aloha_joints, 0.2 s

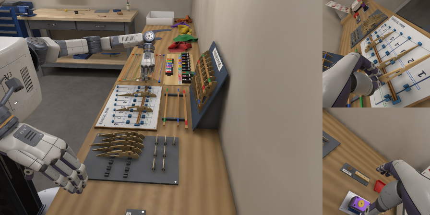R joints 79 88 -50 120 -96 84 -148, 450 -396 263, 0 -1 -100, 100 0 0, 96, tips 15 -12 123, 21 106 124, 4 106 125, -13 107 122, -28 104 102. L joints 64 64 -53 60 115 -99 -92, 519 475 87, 0 -6 -100, -1 100 -6, 0, tips 15 -40 124, 24 -53 126, 5 -53 125, -10 -43 56, -22 -42 51. Torso joints 667. Base. Camera 691 -707 646, -6 84 -54, 100 7 1
[1.120, 1.124, -0.933, 1.049, 2.005, -1.735, -1.609, 0.00, 0.015, -0.040, 0.124, 0.024, -0.053, 0.126, 0.005, -0.053, 0.125, -0.010, -0.043, 0.056, -0.022, -0.042, 0.051, 1.387, 1.528, -0.875, 2.101, -1.673, 1.472, -2.578, 1.00, 0.015, -0.012, 0.123, 0.021, 0.106, 0.124, 0.004, 0.106, 0.125, -0.013, 0.107, 0.122, -0.028, 0.104, 0.102, 0.667, 0.000, 0.000, 0.000]

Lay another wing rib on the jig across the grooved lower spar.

[1.146, 1.106, -0.981, 0.942, 1.994, -1.752, -1.699, 0.00, 0.017, -0.054, 0.119, 0.022, -0.046, 0.122, 0.005, -0.046, 0.121, -0.010, -0.043, 0.056, -0.022, -0.042, 0.051, 1.386, 1.528, -0.876, 2.102, -1.674, 1.471, -2.578, 1.00, 0.015, -0.012, 0.123, 0.021, 0.106, 0.124, 0.004, 0.106, 0.125, -0.013, 0.107, 0.122, -0.028, 0.104, 0.102, 0.667, 0.000, 0.000, 0.000]
